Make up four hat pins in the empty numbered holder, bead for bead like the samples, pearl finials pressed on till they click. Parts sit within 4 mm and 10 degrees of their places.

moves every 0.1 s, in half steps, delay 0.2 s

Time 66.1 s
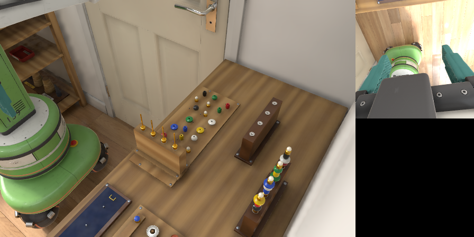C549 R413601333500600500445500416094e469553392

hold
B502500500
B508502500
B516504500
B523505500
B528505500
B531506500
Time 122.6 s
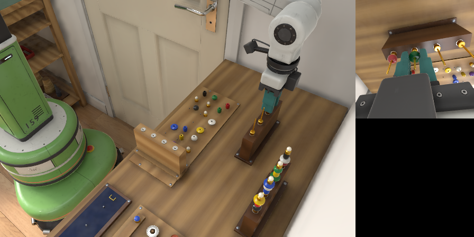C549 R556646386500600500440500420020e495572440

hold
R500502500500500500510
R500502500500500500509
hold
hold
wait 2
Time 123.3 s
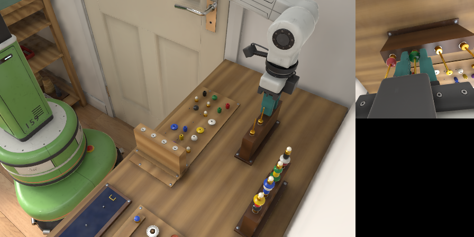C549 R556649386500600500440500420028e495573440

R500484500e504486504
R500462500e507474510
R492436500
R477416501
R451422503
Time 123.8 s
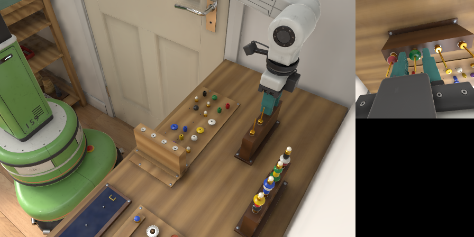C549 R556645386500600500440500420029e496571441

R418452506
R396488507e476504567
R389512509e473512562
R390530507
R393544507
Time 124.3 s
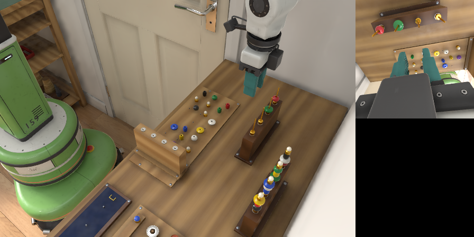C549 R540630387501600500440501420029e493566455

R398556507
R407566507
R417576505e470544518
R429584503e471544514
R448578503
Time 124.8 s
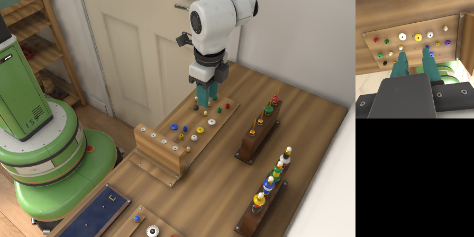C549 R513643389501600500440500420029e484576466

R466564501
R483540501
R493518502
hold
hold
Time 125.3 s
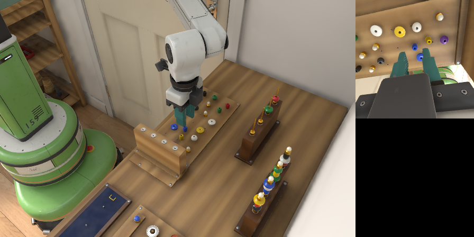C549 R500661390500600500440500420029e478586468

hold
hold
R500516500500500500492
R500532500
R500540500
R500536500
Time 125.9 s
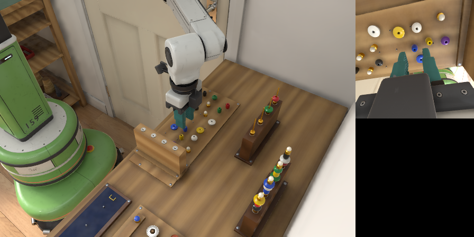C549 R500665390500600500440500420029e477588467

R500526500
R500516500
R500508500
hold
hold
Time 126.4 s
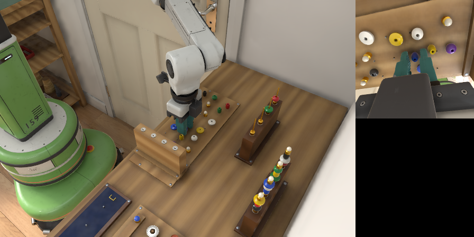C549 R500671390500600500440500420021e476590466

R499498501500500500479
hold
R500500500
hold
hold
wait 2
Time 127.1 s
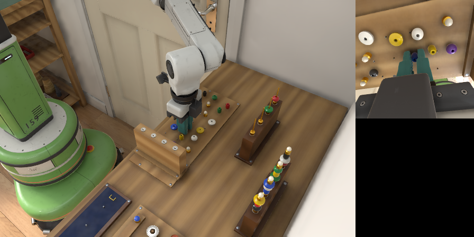C549 R500671390500600500440500420012e476591466

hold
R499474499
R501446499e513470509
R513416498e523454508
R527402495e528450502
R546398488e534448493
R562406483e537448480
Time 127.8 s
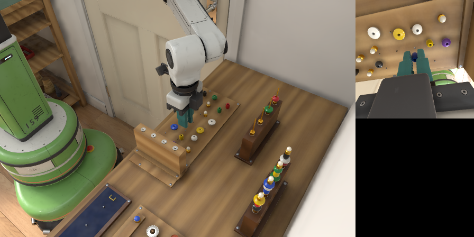C549 R501661389500600500440500420012e479585467

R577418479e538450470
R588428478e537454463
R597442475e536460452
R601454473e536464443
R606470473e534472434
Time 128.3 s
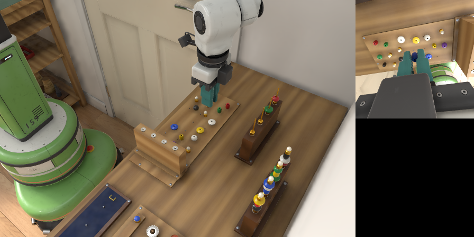C549 R521636384500600500440500420012e490570458

R606484473e530478429
R585498478
R557508485
R531508493
hold
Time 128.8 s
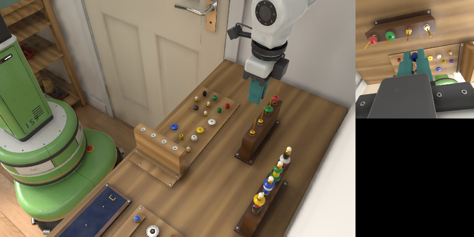C549 R545630378499600500440500420012e496565444

hold
hold
R500512500
R500524500
R499528501
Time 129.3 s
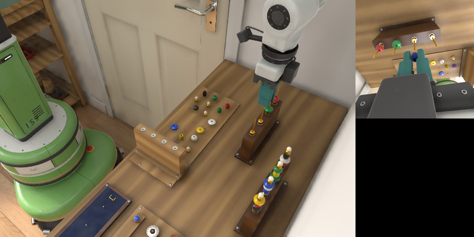C549 R549631377500600500440500420012e497565441

R499526501
R500536500
R500548500
R500550500
R500540500e497514492
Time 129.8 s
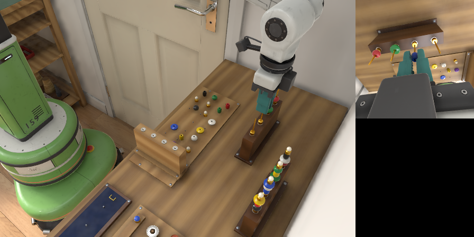C549 R549639377500600500440500420012e496569440

R500522500
R499506501
hold
hold
R500502500500500500514
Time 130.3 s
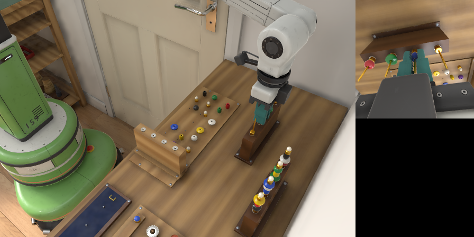C549 R549647377500600500440500420012e495573438

hold
hold
hold
hold
hold
R499494501
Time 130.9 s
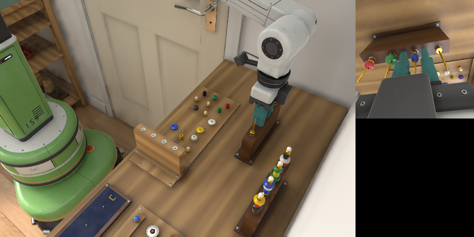C549 R549648377500600500440500420026e495573438

R497476500
R492460506
R469460528500502500500
R443470550500504500500
R428490564500504500500e470500595
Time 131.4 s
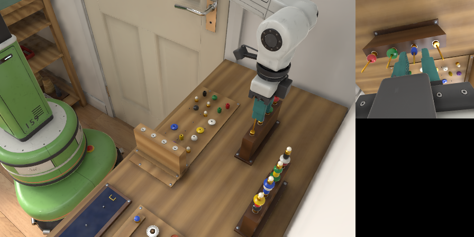C549 R547642378500600500440500420026e496571440

R421508565500504503500
R419522567500504503500
R421530565499506501500
R425540564500506500500e446522573
R427548561501504501500e447522563
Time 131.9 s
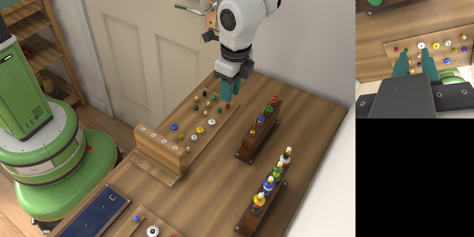C549 R528642395500600500437500422026e487573463

R434558556501504501500e448524553
R442562548499504501500
R459556533500504500500
R477542519501502501500
R490524507
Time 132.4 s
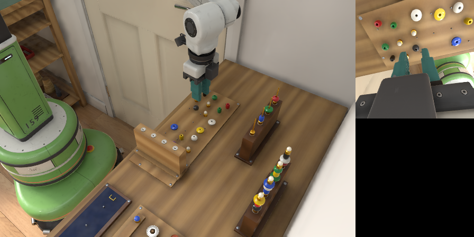C549 R510658410500600500434500425026e471581481

hold
hold
hold
R500516500
R500534500
R497542500
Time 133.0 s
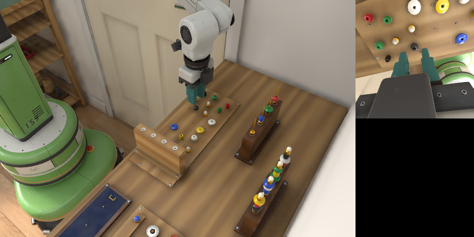C549 R509661411500600500433500426026e469583480

R499538501
R500528500
R500518500
hold
R500502500
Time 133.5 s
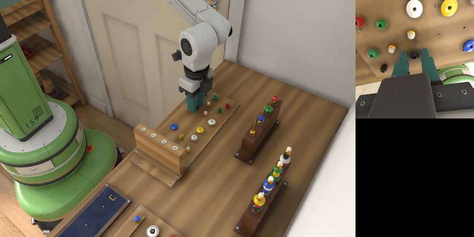C549 R509670411499600500433500426026e468587479

hold
hold
R500500500500500500474
hold
hold
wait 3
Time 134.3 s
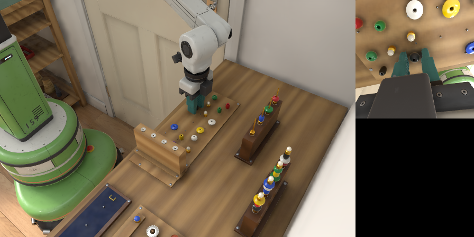C549 R509672411500600500433500426022e468588478

hold
hold
R500478500
R501452499e509474511
R505426494e517460511
R512410484500498500500e524456503
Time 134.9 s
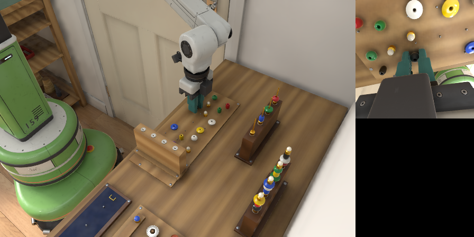C549 R509670411500600500433500426017e468587479

R523406469e535456489
R532410456500496500500e544460473
R542420446e552464458
R548430439500496500500e554466447
R552440431500496500500e554470436
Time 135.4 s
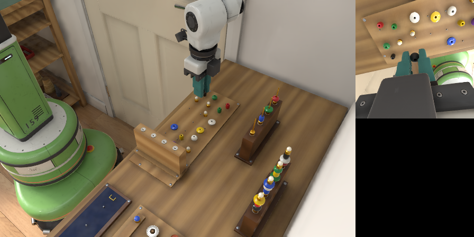C549 R515646404500600500435500424017e479575475

R555448426500496500500e552474426
R559458424499496499500e548476422
R562468421499496499500e543478418
R560480420499496499500e539482411
R558492423500496500500
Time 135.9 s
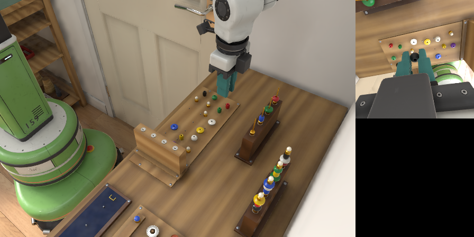C549 R528633387499600500437500422017e490569460

R549502439
R532508459500498497500
R516508480
hold
hold
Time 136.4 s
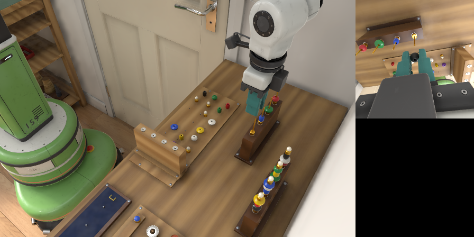C549 R542631369500600500440500420017e498566438

hold
hold
R500512500
R500526500
R500530500
R501526501
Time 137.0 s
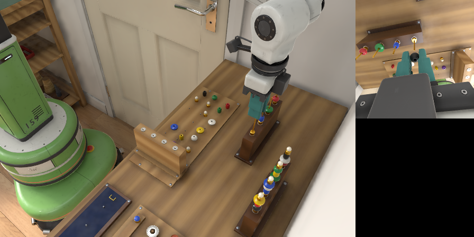C549 R542632368500600500440500420017e497567438

R499536501
R499550501e495520493
R500550500
R500538500
R499522499
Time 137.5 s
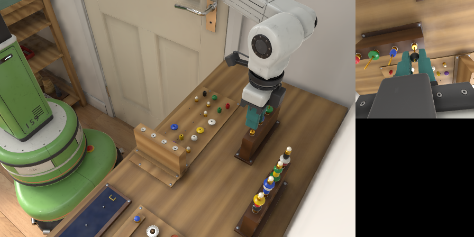C549 R542642368500600500440500420017e496572436

hold
hold
R500500500500500500514
hold
hold
hold
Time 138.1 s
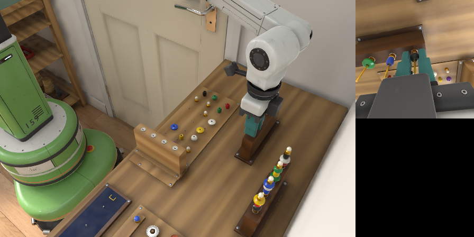C549 R542648368500600500440500420017e496574435

hold
R500498500
R500494500
R499478501
R495464506
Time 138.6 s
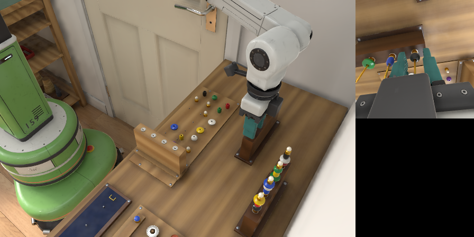C549 R542647368500600500440500420031e496574435

R479464529
R458474554e486494574
R446498570e477504587
R442520572e468514585
R443540570e461526578
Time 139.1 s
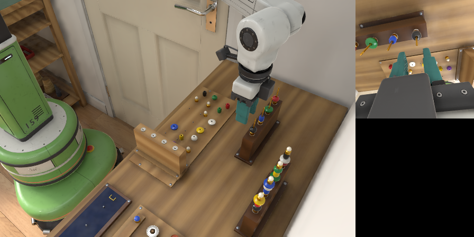C549 R535641378501600500440500420031e493572449

R446552567e457532567
R454564558e460534553
R464566545
R476556529
R486542515
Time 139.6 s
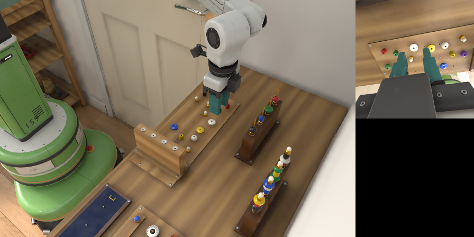C549 R523654393500600500440500420031e484578463

R495524509
hold
hold
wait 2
R500516500500508500500
R500536500500516500500
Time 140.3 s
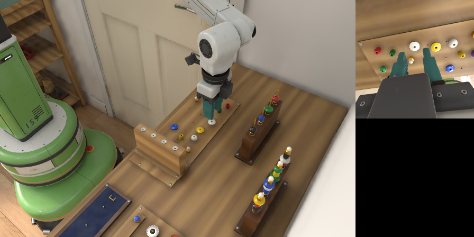C549 R520661397500600500440500420031e480583466

R500544500500514500500
R500540500
R500530500500502500500
R500520500
hold
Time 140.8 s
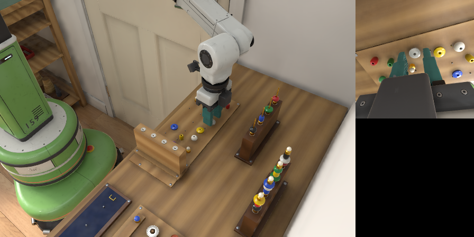C549 R520670397500600500433500425031e479588464

hold
hold
R500500500500500500470
hold
hold
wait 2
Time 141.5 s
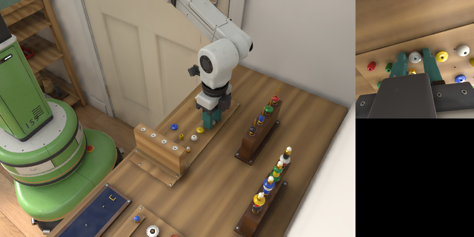C549 R520672396500600500433500426031e479588464

hold
hold
hold
hold
hold
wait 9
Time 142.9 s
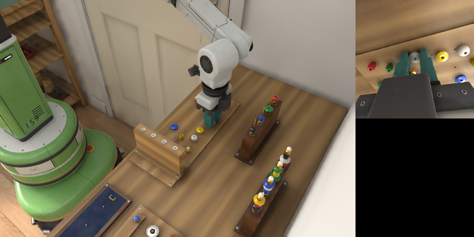C549 R521672397500600500433500426022e479588464

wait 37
R497476500e507482507
R499450499
R506410500500498500500
R518388501
R534400499501496501500
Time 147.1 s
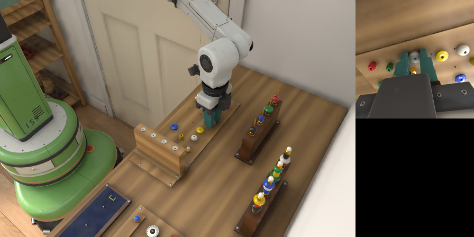C549 R520669396500600499433499426021e480586465

R547404497500496500500e528446493
R562410498500494500500e531446485
R573420497e532450475
R583432495500496500500e532460462
R592444495500494500500e532462453
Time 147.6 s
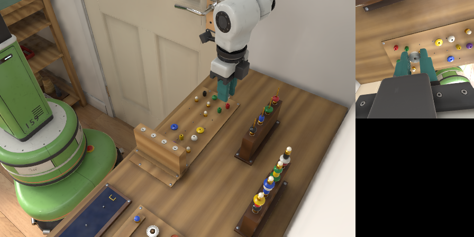C549 R530642396500600500436500423021e486572465

R596462496500494500500e532466445
R596476496499496499500
R579492497
R557506498501498499500
R528508499
